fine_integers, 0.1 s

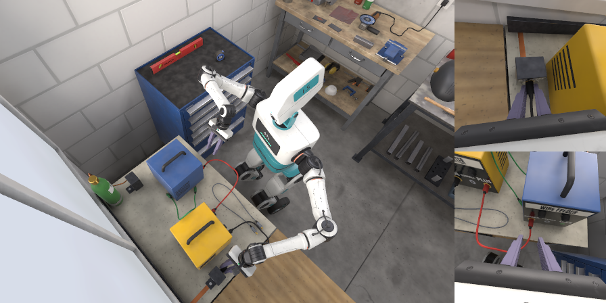R 408 -109 168, 40 11 -91, 27 -96 0, 39. L 620 424 55, 47 -10 -88, 26 -93 25, 19. Base. Camera 695 472 1314, -27 -41 -87, -87 49 4
40830,-10900,16830,-29913,-4173,-6433,3942,61989,42411,5512,28332,4786,6865,1929,0,0,0

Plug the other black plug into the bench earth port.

40986,-10863,16755,-29922,-4174,-6400,3942,62025,42399,5504,28245,4896,7050,37,24,4,-6
